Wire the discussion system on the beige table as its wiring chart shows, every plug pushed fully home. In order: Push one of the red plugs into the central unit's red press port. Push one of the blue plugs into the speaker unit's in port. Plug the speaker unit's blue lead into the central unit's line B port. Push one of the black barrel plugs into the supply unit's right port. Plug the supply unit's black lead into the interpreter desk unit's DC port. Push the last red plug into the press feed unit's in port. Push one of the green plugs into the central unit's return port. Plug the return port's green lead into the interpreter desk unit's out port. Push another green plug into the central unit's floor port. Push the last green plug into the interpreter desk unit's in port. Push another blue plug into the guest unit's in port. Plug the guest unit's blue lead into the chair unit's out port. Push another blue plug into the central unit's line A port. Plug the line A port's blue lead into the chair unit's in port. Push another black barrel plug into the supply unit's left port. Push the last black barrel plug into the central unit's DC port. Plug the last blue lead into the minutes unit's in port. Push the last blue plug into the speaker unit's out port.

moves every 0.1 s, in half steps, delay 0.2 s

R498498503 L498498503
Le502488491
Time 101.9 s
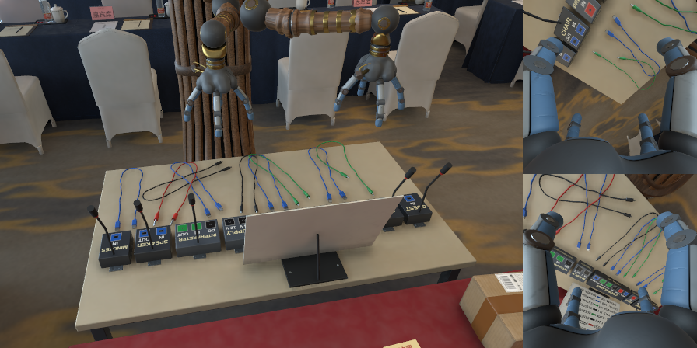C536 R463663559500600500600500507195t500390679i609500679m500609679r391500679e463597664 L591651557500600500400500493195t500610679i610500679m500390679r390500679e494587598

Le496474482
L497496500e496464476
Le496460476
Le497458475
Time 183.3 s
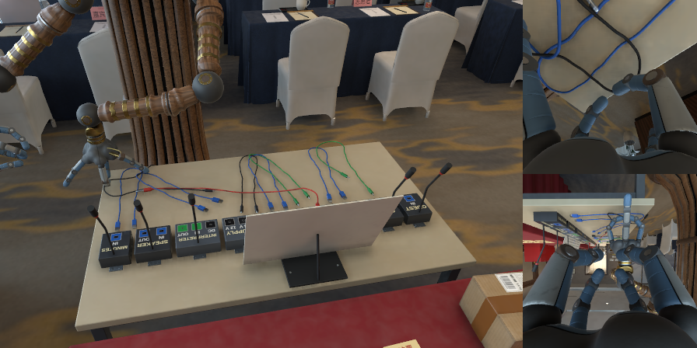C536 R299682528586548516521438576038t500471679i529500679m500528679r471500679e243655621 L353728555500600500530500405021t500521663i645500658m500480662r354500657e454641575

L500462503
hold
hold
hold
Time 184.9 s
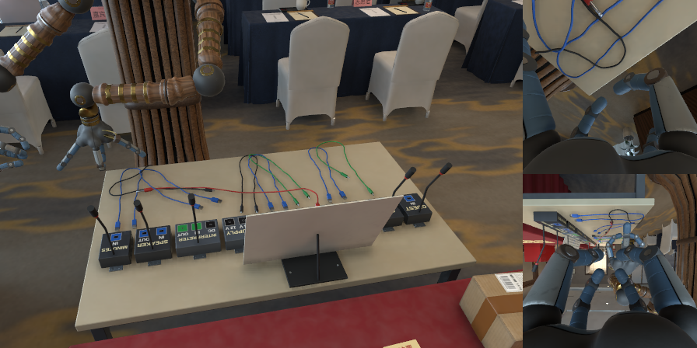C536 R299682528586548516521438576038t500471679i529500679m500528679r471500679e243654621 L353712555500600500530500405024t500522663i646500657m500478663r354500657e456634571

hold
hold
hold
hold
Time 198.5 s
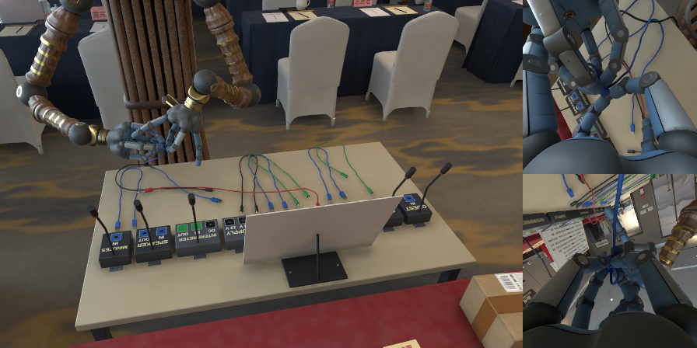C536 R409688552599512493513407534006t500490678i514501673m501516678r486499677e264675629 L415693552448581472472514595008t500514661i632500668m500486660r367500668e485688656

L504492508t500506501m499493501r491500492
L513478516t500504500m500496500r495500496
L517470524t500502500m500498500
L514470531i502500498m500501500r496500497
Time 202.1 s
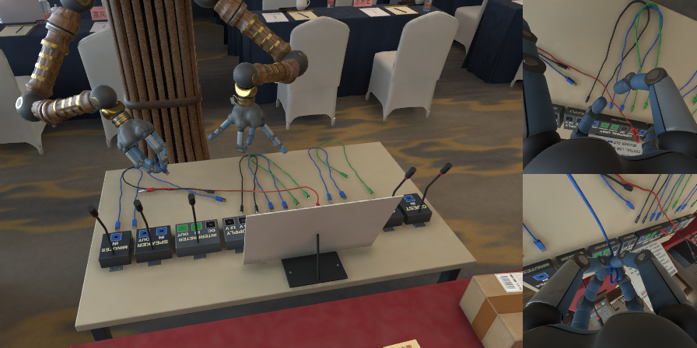C536 R415692522554578470563438453006t500489678i514501674m502515678r486499677e289668584 L486698564500600500530500596024t500522663i644500660m500478663r356500660e534651654

R509500469509528517500e554468441
R508502468508528519500e556464439
R506506467507530521500e557460441
R506510464505530519500e556456445
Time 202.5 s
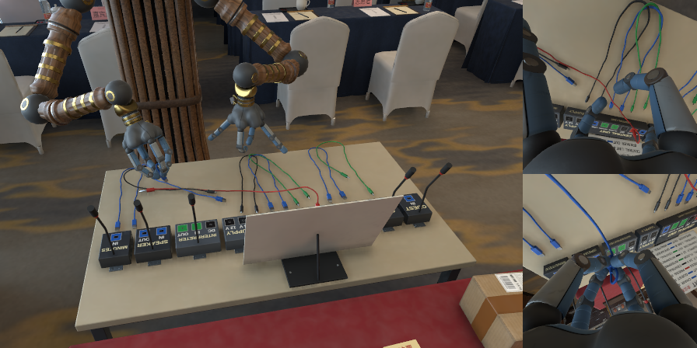C536 R417692516537587468559451436006t500489678i514501674m502515678r486499677e298664575 L486698564500600500529500596024t500522663i644500660m500478663r356500660e534651654

R504514460504530518500e558460452
R502522456502532520500
R502528453502532520500
R500530452501530518500
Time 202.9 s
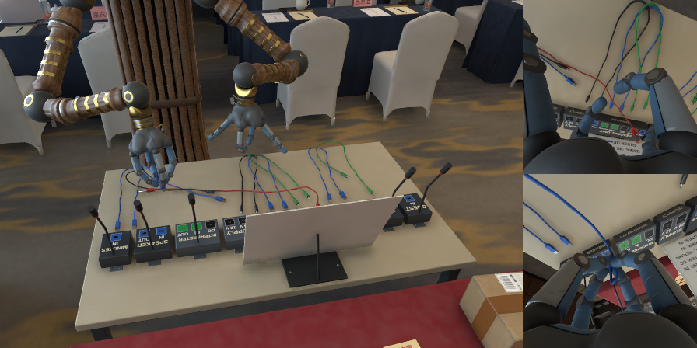C536 R418696506513593466547464420006t500489678i514501674m502515678r486499677e314654561 L486698564500600500529500596024t500522663i644500660m500478663r356500660e534652654

R500530449498530519500
R502532453498530519500
R502532456498528516500
R501534460497520510500
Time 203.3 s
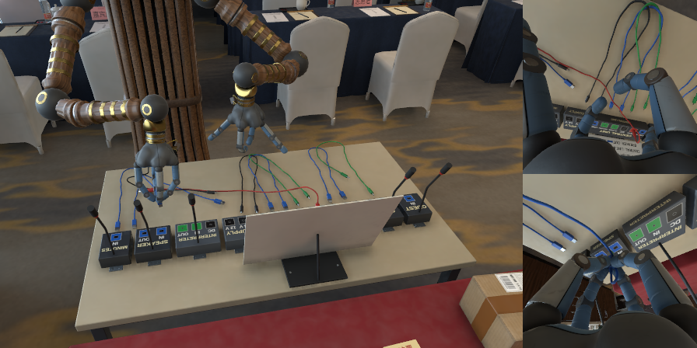C536 R418703494491594467531471410006t500489678i514501674m502515678r486499677e330649557 L486698564500600500529500596024t500522663i644500660m500478663r356500660e534652654

R500536467e533484493
R499524479497500500500e517490495
R496508492
R497502500
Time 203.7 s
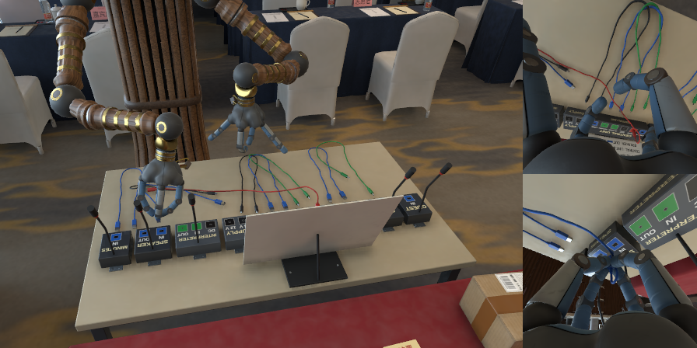C536 R418711486480593468522472406006t500489678i514501674m502515678r486499677e338645555 L486698564500600500529500596024t500522663i644500660m500478663r356500660e534651654

hold
hold
hold
hold
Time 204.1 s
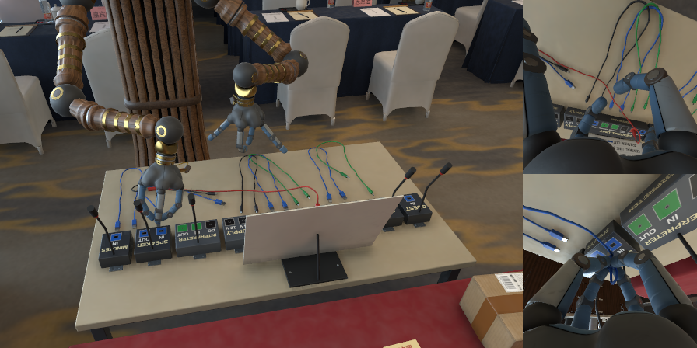C536 R418712485481592467523472407006t500489678i514501674m502515678r486499677e338646555 L486698564500600500529500596024t500522663i644500660m500478663r356500660e534651654

R496498502 L494498501
hold
hold
R497498500
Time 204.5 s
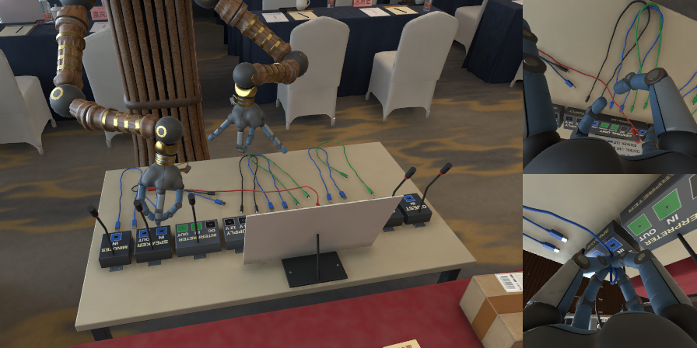C536 R418712485481592467523472407006t500489678i514501674m502515678r486499677e338646555 L486698564500600500529500596024t500522663i644500660m500478663r356500660e534652654

hold
hold
hold
hold
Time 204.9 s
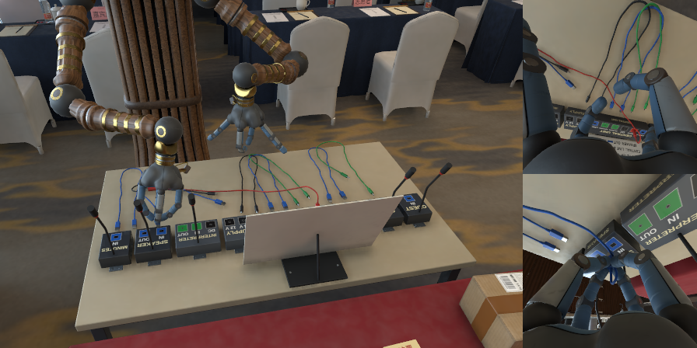C536 R418712485481592467523472407006t500489678i514501674m502515678r486499677e338646555 L486698564500600500529500596024t500522663i644500660m500478663r356500660e534652654

hold
hold
hold
hold
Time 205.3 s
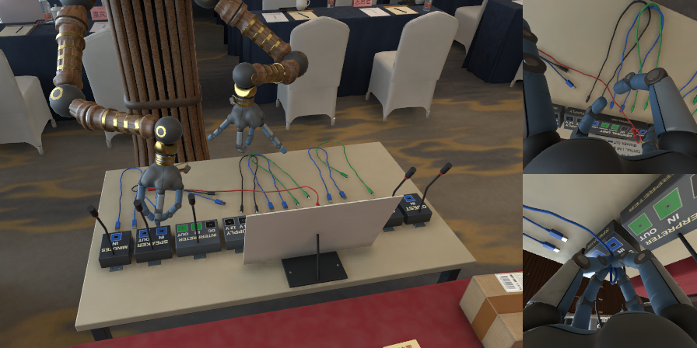C536 R418712485481592467523472407006t500489678i515501674m502515678r486499677e338646555 L486698564500600500529500596024t500522663i644500660m500478663r356500660e534652654

hold
hold
hold
hold
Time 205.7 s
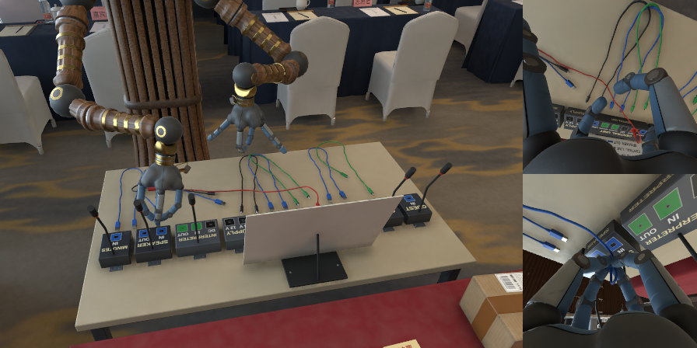C536 R418712485481592467523472407006t500489678i515501674m502515678r486499677e338646555 L486698564500600500529500596024t500522663i644500660m500478663r356500660e534652654

hold
R500508497
R502516494501500498500
R502520494
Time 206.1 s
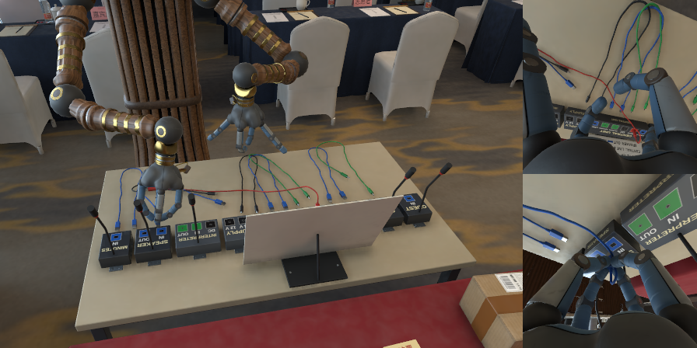C536 R418712485481592467523472407006t500489678i514501674m502515678r486499677e338646555 L486698564500600500529500596024t500522663i644500660m500478663r356500660e534652654

R502518497
R500514500
R499510502
R499516502
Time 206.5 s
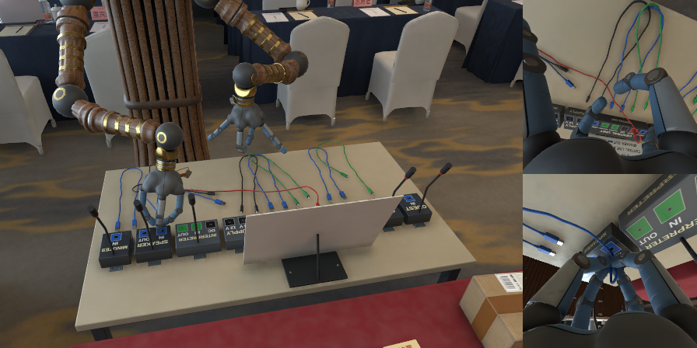C536 R419717483481593468522472407006t500489678i514501674m501515678r486499677e340646556 L486698564500600500529500596024t500522663i644500660m500478663r356500660e534652653

R499520502
hold
hold
hold
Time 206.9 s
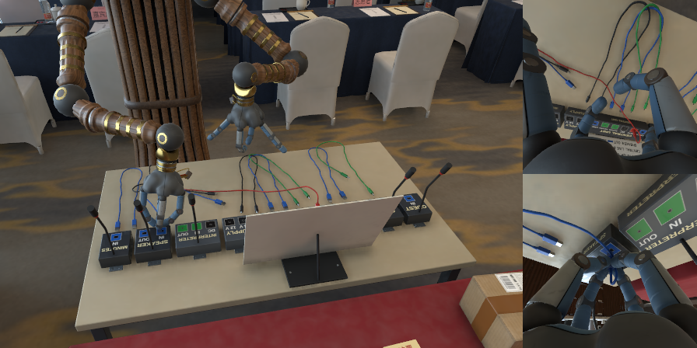C536 R419717483481593467522472407005t500490678i514502673m501515678r486499677e340646556 L486698564500600500529500596024t500522663i644500660m500478663r356500660e533651653

R497518500
R497516500
R499506504
R500496510
R502490520
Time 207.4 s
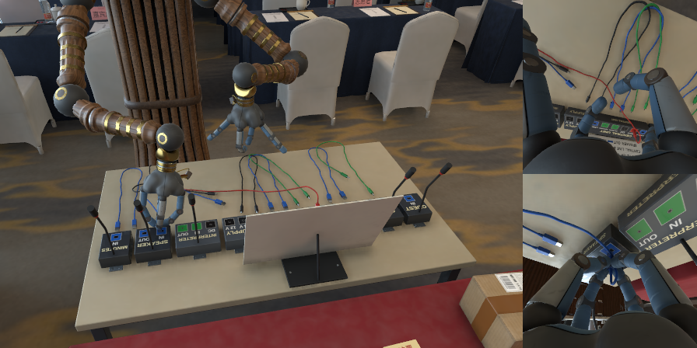C536 R419717483481593467523472407005t500490677i514502673m501515678r486499677e340647556 L486698564500600500529500596024t500522663i644500660m500478663r356500660e533652653

R506486528
R505490532
R505500532
R504506521
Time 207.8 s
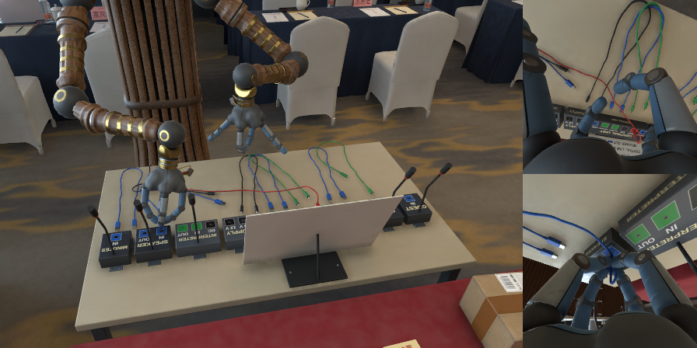C536 R420715487481593467523472407005t500489678i514502674m501515678r486499677e339648557 L486698564500600500529500596024t500522663i644500660m500478663r356500660e534652654

R501506506
R496504492e507490495
R492502484e506486492
R490502480
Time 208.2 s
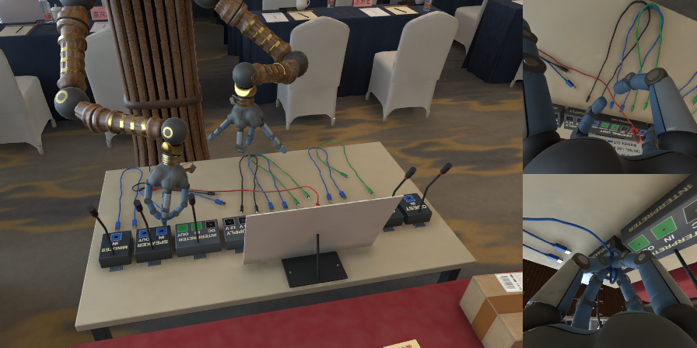C536 R421717491481593468523472407005t500489678i514502674m501515678r486499677e339649558 L486698564500600500529500596024t500522663i644500660m500478663r356500660e534652653

R489502479
R489502476
R490502477
R492500484
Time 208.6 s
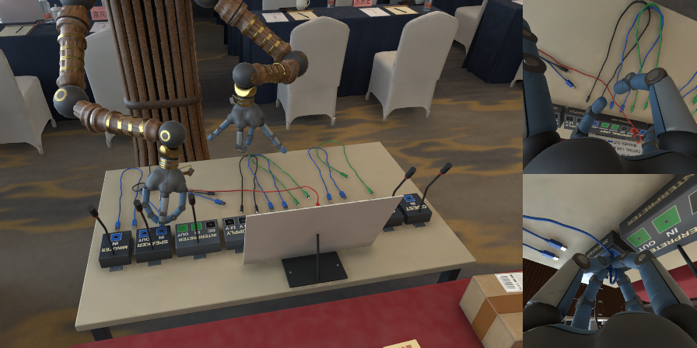C536 R419717486481593468523472407005t500489678i514502674m501515678r486499677e340647556 L486698564500600500529500596024t500522663i644500660m500478663r356500660e533651654

hold
hold
hold
hold
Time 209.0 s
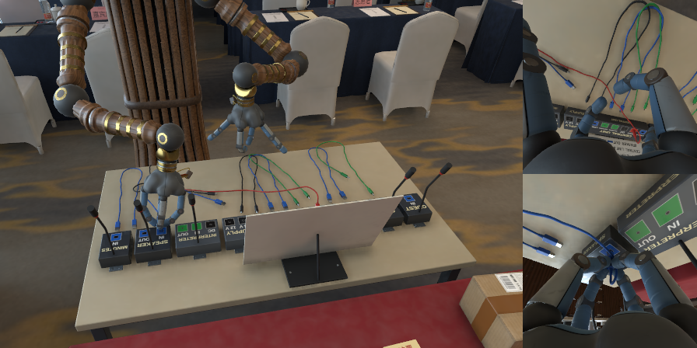C536 R419717483482593468523472407006t500489678i514503673m501515678r486499677e340646556 L486698564500600500529500596024t500522663i644500660m500478663r356500660e534651654

hold
hold
hold
hold
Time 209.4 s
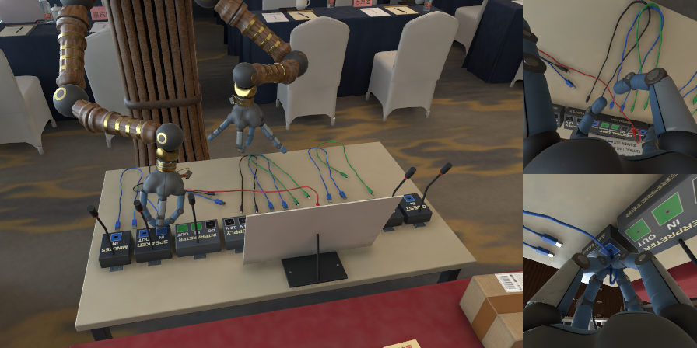C536 R419717483482593468523472407006t500490678i514503673m501515678r486499677e340646556 L486698564500600500529500596024t500522663i644500660m500478663r356500660e533651653

hold
R496498502508500496500
R498496503515500491500
R499502502511500493500
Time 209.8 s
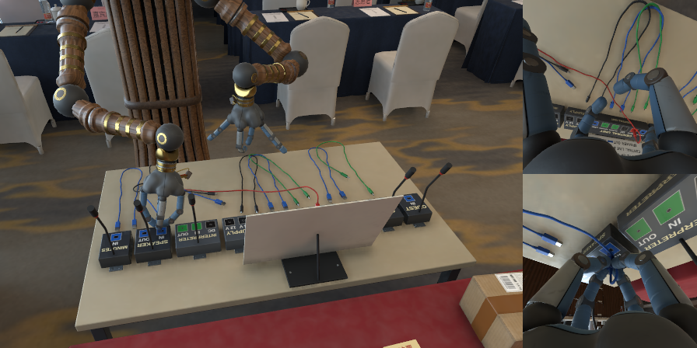C536 R419717483482593469523473406006t500490678i514503673m501515678r486499677e340646556 L486698564500600500529500596024t500522663i644500660m500478663r356500660e533651653

R499508502
R499514504
R498518503 L499498502
hold
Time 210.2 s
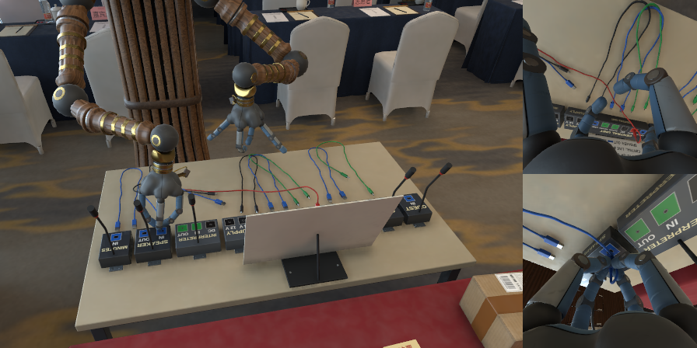C536 R419717483485596474522478405006t500490677i514503673m500515678r486499677e340646556 L486698564500600500530500596024t500522663i644500660m500478663r356500660e533651653

hold
R497512500
R494506501
R491504498
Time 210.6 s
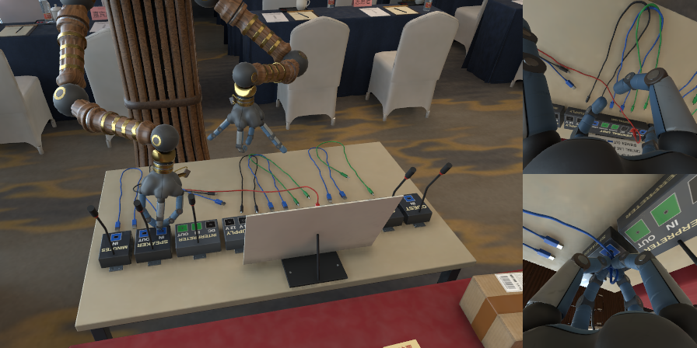C536 R419717483485595474522478405005t500490677i514503673m500515678r486499676e340646556 L486698564500600500529500596024t500522663i644500660m500478663r356500660e533651653

R487506494501500498500
R482506494
R481508492
hold
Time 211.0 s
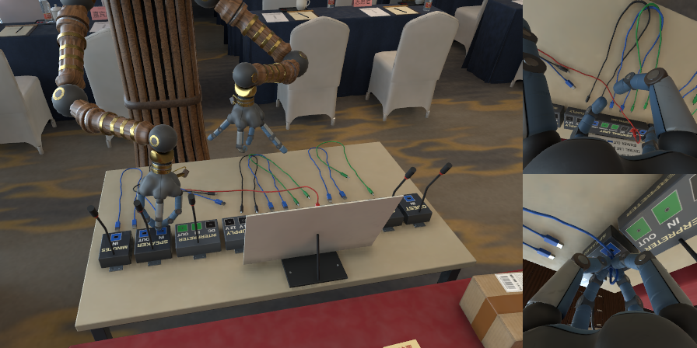C536 R418717482486596475522478405005t500490677i514503673m500515678r486499677e339646556 L486698564500600500529500596024t500522663i644500660m500478663r356500660e534651654

R491510498
hold
hold
R493500499
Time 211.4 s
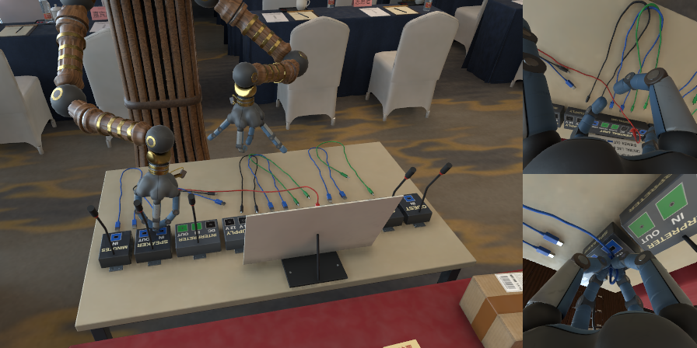C536 R417717482486596475522478405005t500490677i514503673m500515678r486499677e338646556 L486698564500600500529500596024t500522663i644500660m500478663r356500660e534651654

R494492501
R501490506e505490494
R509492512
R514496514
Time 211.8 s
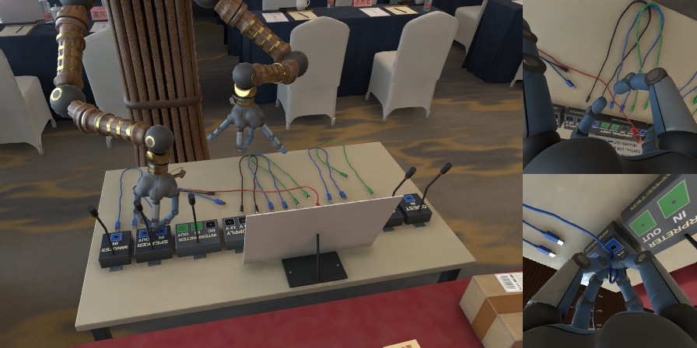C536 R416716482486596475521478405005t500490677i514503673m500515678r486498677e337646555 L486698564500600500530500596024t500522663i644500660m500478663r356500660e533651653

R514498514
R507504508
R500510503
R497512500
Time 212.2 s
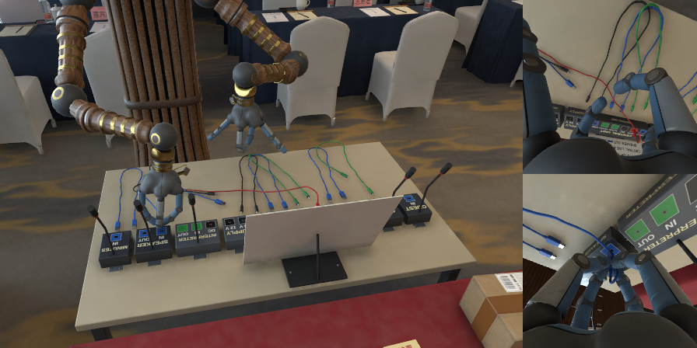C536 R419716484486596475522478405005t500490677i514503673m500515678r486498677e339646555 L486698564500600500529500596024t500522663i644500660m500478663r356500660e534651654

R498508503
R498508503
hold
hold
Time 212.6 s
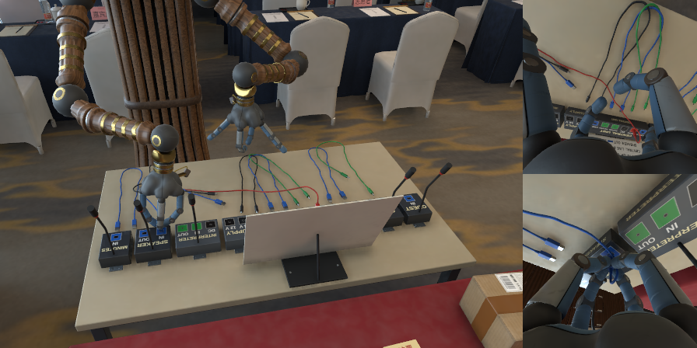C536 R419717484486596475522478405005t500490677i514503673m500515678r486499677e340646556 L486697564500600500529500596024t500522663i644500660m500478663r356500660e534651654

R500510500500512500500
R500514500500522500500
R499514502500504500500
R496514502500482500500
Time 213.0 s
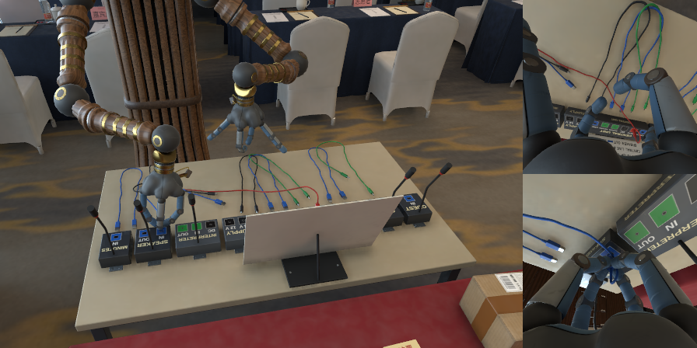C536 R419717484484596476516478404005t500490677i514503673m500515678r486499677e341646556 L486697564500600500529500596024t500522663i644500660m500478663r356500660e533651654

R493514502500472500500
R493514502501472498500
R497510500501494498500
R499504502500518500500e521492496
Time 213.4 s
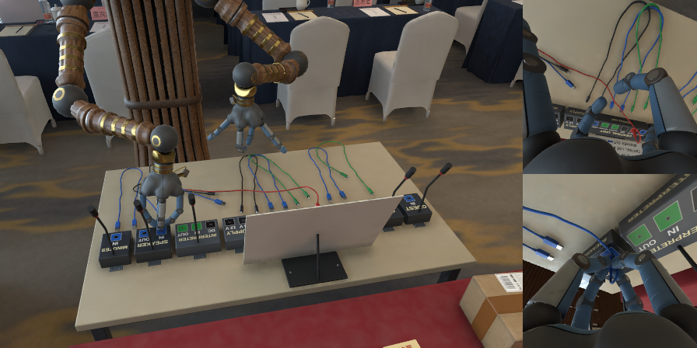C536 R419719484488596473530478407005t500490677i514503673m500515678r486499676e338647557 L486698564500600500529500596024t500522663i644500660m500478663r356500660e533651653

R499504502500518500500
hold
hold
hold
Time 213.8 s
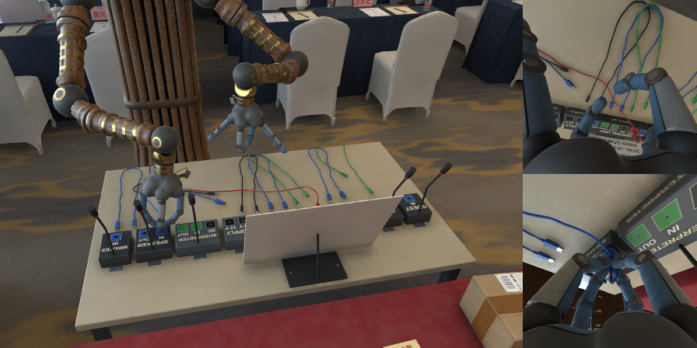C536 R419719484486596475522478405005t500490677i514503673m500515678r486499677e340646556 L486698564500600500529500596024t500522663i644500660m500478663r356500660e534652653

R497512500
R499518502
R498524503
R497528500
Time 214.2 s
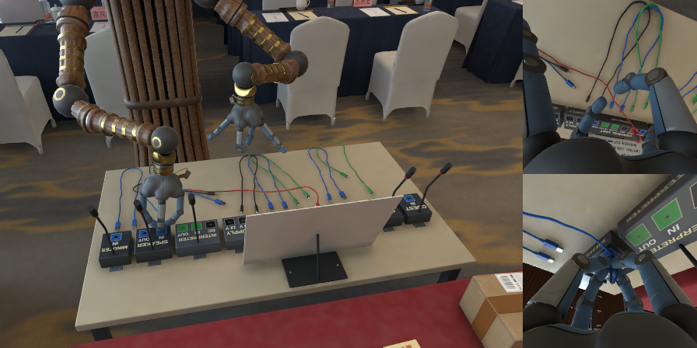C536 R419719484486596475522478405005t500490677i514503673m500515678r486499676e340646556 L486697564500600500529500596024t500522663i644500660m500478663r356500660e534652653

R497524500
hold
hold
R497524500
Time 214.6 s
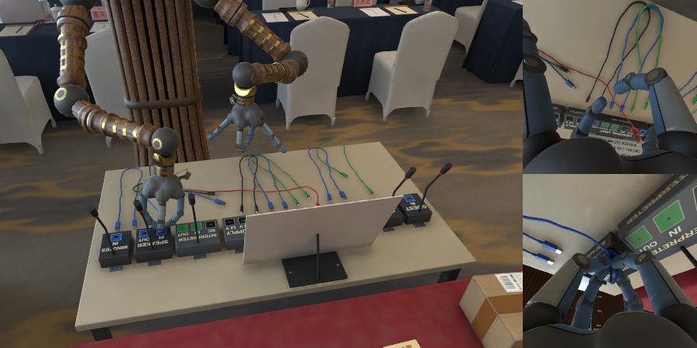C536 R419720484486596474522478405005t500490677i514503673m500515678r486499676e340647557 L486698564500600500529500596024t500522663i644500660m500478663r356500660e533652653

R497528500
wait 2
R496516502
R496506502t500525481i473497480m500461470r536501472
R496504502t500517487i480497487m500470479r527501481
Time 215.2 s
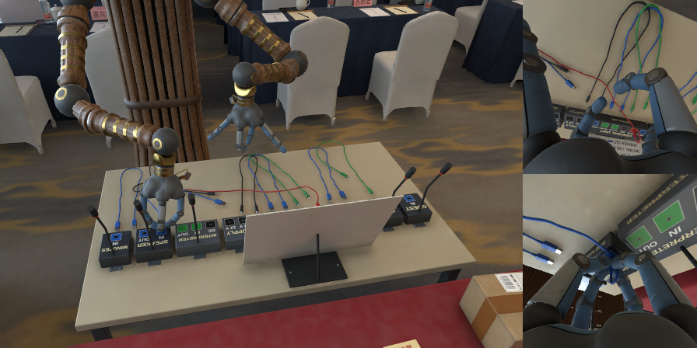C536 R419720484486596474522478405005t500490677i514503673m500515678r486499676e341647557 L486697564500600500529500596024t500522663i644500660m500478663r356500660e533652653

Rt500501496i495497499m500490493r508501495
Rt500490501i507498505m500506500r494501501
Rt500489502i509498506m500508501r492502502
Rt500489503i510498506m500508502r492502503
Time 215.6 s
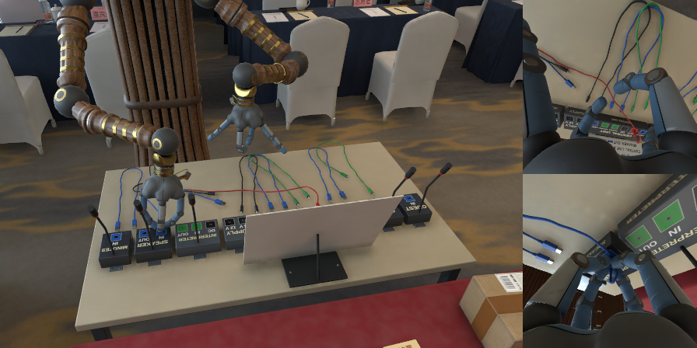C536 R419720484486596475522478405008t500487676i514502674m500515678r485498677e340647556 L486698564500600500529500596024t500522663i644500660m500478663r356500660e534652653

R499496502i509498504m500506501r493501502
R499476504t500493500i515498503m500508500r492500500
R503454510t500495500i515499503m500506500
R508440516i511500501e501480486
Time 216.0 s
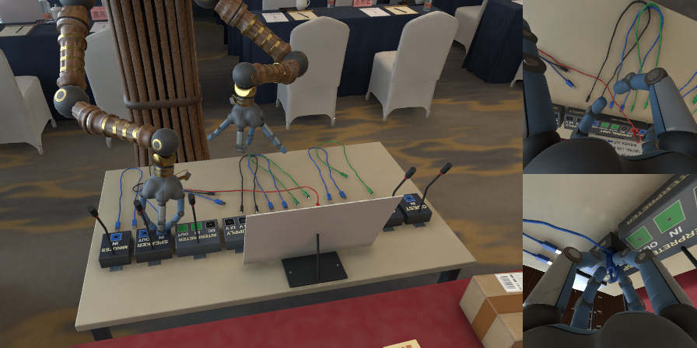C536 R419720484486596475522478405029t500475679i523499679m500524679r476500679e340647556 L486697564500600500529500596024t500522663i644500660m500478663r356500660e534652653

R511434524i500501499e504476485 Le504492495
R517428534i495501498
R521430537
R515456527
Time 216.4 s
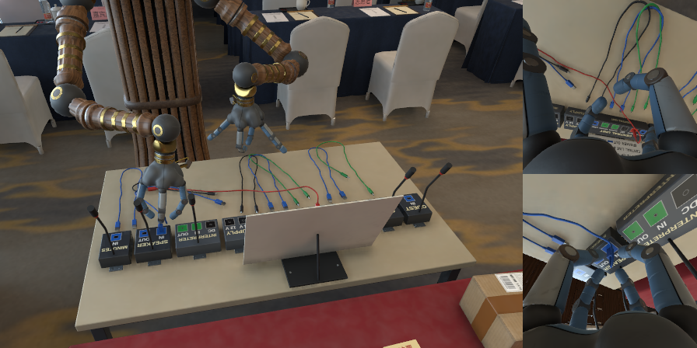C536 R422706488486596475522478405038t500471679i534499680m500529679r471500678e339644554 L486697564500600500529500596024t500522663i644500660m500478663r356500660e534650653

Ri498500500
R499498502
hold
R496498505500498500500 L494498501500504500500
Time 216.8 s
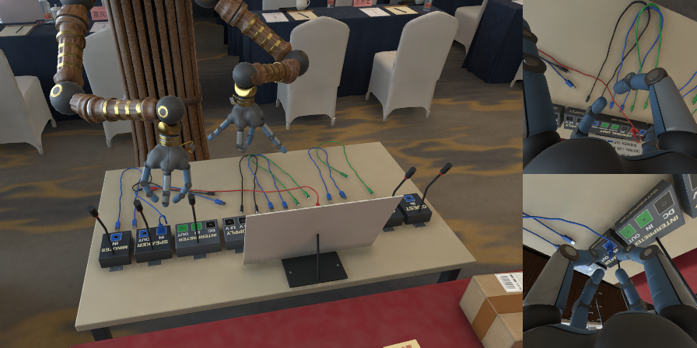C536 R425699493486596475522478405038t500471679i529500679m500529679r471500678e340642554 L486698564500600500529500596024t500522663i644500660m500478663r356500660e534651653

R484490520504484495500 L480498497500516500500e513476477
R469482536508472493500 L462498490498528499500e525452459
R461480543507468491500 L453498488498534499500e527440450
R462482544509466489500 L453498488500536500500e521442448
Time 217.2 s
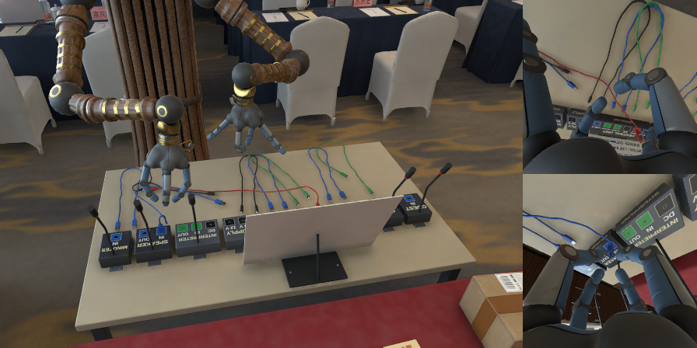C536 R424698494488596475527479406038t500471679i529500679m500529679r471500678e337644554 L484698564499600500535500594024t500522663i644500660m500478663r356500660e535648652

R464482543507464491500 L456500488500536500500e508460451
R464482543507464491500 L457500489502536501500
R462482541506466489500 L457498489500536503500
R459484536504466488500e434512519 L455498490499534502500
